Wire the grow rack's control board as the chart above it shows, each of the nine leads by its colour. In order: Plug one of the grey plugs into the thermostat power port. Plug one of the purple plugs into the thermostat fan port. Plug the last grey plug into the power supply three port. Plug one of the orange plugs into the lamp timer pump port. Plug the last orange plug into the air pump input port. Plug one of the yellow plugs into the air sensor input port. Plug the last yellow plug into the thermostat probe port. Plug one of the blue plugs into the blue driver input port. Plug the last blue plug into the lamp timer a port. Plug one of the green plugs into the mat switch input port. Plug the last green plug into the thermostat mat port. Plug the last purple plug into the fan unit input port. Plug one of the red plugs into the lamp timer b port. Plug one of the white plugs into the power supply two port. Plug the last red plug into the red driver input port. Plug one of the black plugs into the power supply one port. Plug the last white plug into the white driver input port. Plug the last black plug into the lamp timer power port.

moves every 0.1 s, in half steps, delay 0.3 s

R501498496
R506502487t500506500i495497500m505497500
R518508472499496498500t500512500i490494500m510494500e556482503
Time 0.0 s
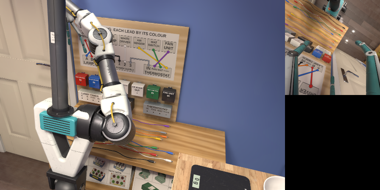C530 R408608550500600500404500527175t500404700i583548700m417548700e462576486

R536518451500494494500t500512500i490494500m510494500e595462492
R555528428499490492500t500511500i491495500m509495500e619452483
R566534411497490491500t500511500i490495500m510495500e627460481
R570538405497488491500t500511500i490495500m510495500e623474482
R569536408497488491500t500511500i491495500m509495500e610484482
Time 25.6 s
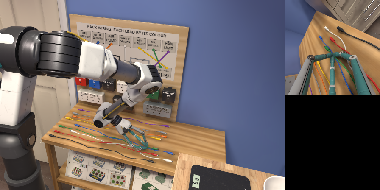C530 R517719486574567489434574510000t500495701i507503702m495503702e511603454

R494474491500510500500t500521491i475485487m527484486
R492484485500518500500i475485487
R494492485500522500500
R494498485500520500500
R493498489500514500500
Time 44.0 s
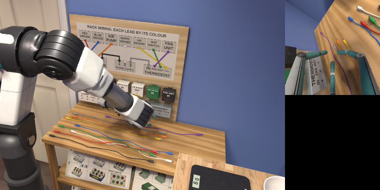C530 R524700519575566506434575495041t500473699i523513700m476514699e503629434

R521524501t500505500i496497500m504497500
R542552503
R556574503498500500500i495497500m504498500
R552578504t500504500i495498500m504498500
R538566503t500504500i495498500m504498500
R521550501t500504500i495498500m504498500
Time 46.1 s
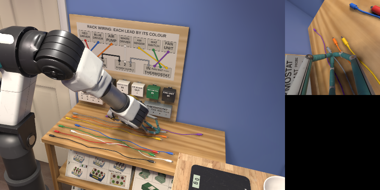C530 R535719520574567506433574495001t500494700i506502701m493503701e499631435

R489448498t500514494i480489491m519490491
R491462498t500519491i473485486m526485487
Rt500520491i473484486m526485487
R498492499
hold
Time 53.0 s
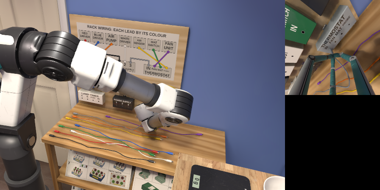C530 R516700536507559580494581441000t500502698i504506702m495505701e534604410

Rt500524488i460472475m540474476
Rt500525487i459472473m541474474
hold
Rm542473474
Rt500525487
hold
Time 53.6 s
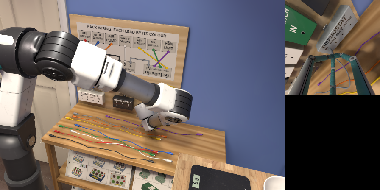C530 R517700538507560580494580441000t500503697i504507702m494506701e534604411

hold
Rm542474474
hold
R504490516
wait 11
R503490512
R502490508t500514492i471477481m531480482
R500490502t500491500i497492493m506495494
R497490497t500473502i517504497m486506498
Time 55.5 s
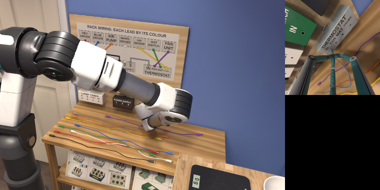C530 R517700538507560580494580441000t500503697i503508702m494505701e534604411

R495486489t500472503i521507499m482509499
R488486474
R484472459i508504501m492505501
R481460445
R476446432
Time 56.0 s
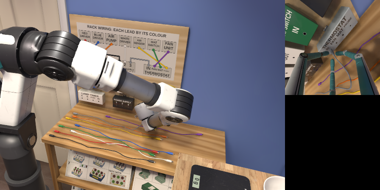C530 R517699537507559581495581441033t500476699i519512699m481511699e534604410

R471440427500498500500
R463452455500486498500
R455474494497470497500
R445494527497454497500
R438500541495444495500
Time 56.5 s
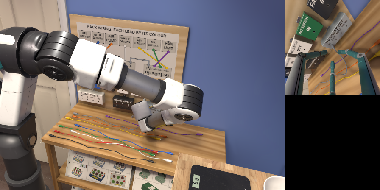C530 R512689524507559581495581442041t500473699i524514699m476514700e539595402

R432502545494440493500
R431502547494440493500
R427504550494440493500e467564532
R422508551493440496500
R418516552491446498500
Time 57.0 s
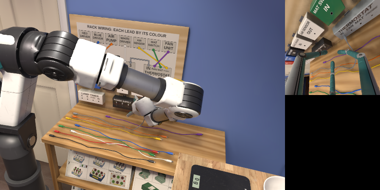C530 R499689530481561577520579442041t500473699i524513699m476514700e539594404

R417526548490454500500
R426536542490470502500
R441540530492482502500
R459536518
R473526508498498500500
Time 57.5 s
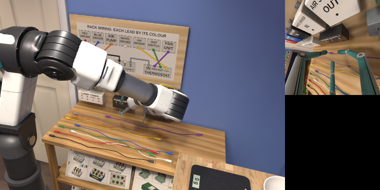C530 R480694540454566560544575451041t500473699i524513699m476514700e531607415

R484512504
hold
hold
hold
hold
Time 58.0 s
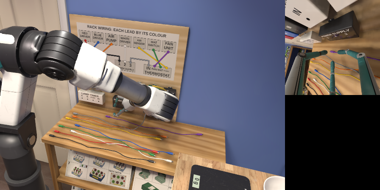C530 R473700543450567555545574451041t500473699i524513699m476514700e524613424

hold
R483524514t500505500i496498500m504497500
R468552530500502500500
R454576542498504500500i496498500m504497500
R458580541t500504500i496498500m505498500
R469568528500504500500t500504500i496498500m505498500
R482552512t500504500i496498500m505498500
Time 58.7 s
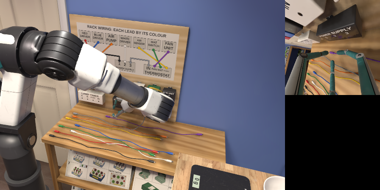C530 R470706547450567555545574450033t500478699i520512699m480511700e520616426

R493528504t500504500i496498500m504497500
R496512501t500504500i496498500m504497500
R498504499t500504500i496499500m504498500
Rt500504500i496499500m504499500
Rt500504500i496499501m504499500
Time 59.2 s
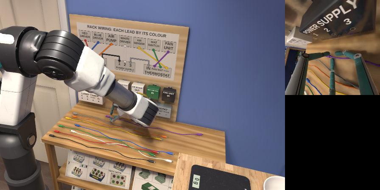C530 R465718552451567556543575449019t500483699i514507699m487507699e507626432

R498500499t500504500m504499500
Rt500504500i496499500m504499500
Rt500504500i495499500m504499500
R497496497t500504500m504499500
R497492495t500504500i495499500m505499500
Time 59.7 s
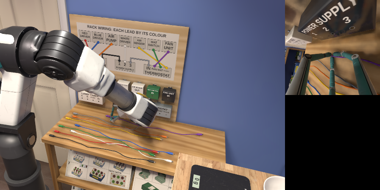C530 R465719552451567556543574449006t500490699i509503699m492503699e507627433

R495484487t500505500i495499500m506498500
R493476477t500505500i494498499
R492464465t500506500i493497499m508497499
R492454457t500507499m508496498
R494446456t500506499i492496499
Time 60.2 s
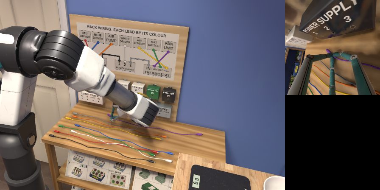C530 R465718551451567556543574449001t500495700i507503701m493503701e508626432

R495448462500500500500t500507497i491495496m511494495
R496462476t500514494i482490492m519489491
Rt500520491i475486487m527485486
Rt500521491i474485487m528484486
hold
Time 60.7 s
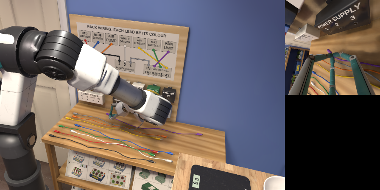C530 R464709542452567557544574449000t500497701i506504702m494503702e519619425

Rt500519492
hold
R499494494t500522490i471482484m531482483
R502476483502504501500t500530485i461477476m541476475
R512454464507508504500t500531484i459476475m542475474
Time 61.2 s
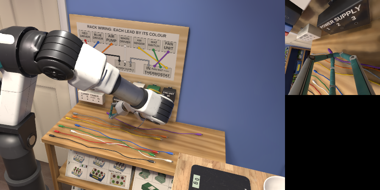C530 R464708542452567556543574449000t500498700i506504701m495504702e520617424

R529430440510518508500t500531484i459476474m542475473
R551416420512526509500
R578422414510538508500i460475474
R600440417507546504500
R617468429504552499500
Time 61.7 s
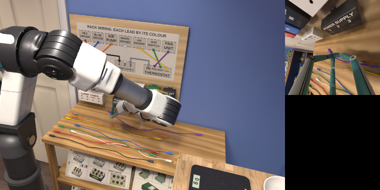C530 R466701537453564561539577449000t500500698i505505701m495504701e526614417

R624492440501554498500
R627510454501558496500
R623520465501560496500
R610528489505558497500
R595534511508556498500
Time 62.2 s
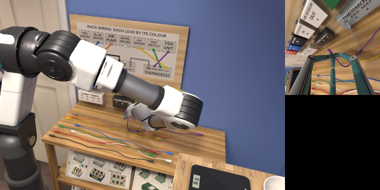C530 R491691521475560576519580443000t500501698i505505701m495504701e537599396

R573536532508548500500
R556534545508540500500
R537528545506528501500
R523520536506520501500
R511508522
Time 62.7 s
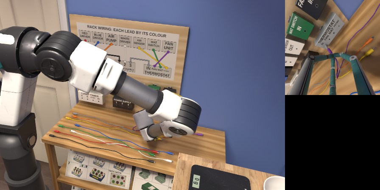C530 R518698521511557581493582443000t500501698i505505701m496504701e536602393

R502502508502506500500
hold
R496496499
hold
hold
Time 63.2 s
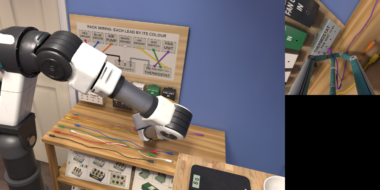C530 R524702527520554581487584447000t500501698i505505701m496504701e531611398

R499494506498500500500
R503492514496498501500
R507490521
R507490521496498501500
R504492518
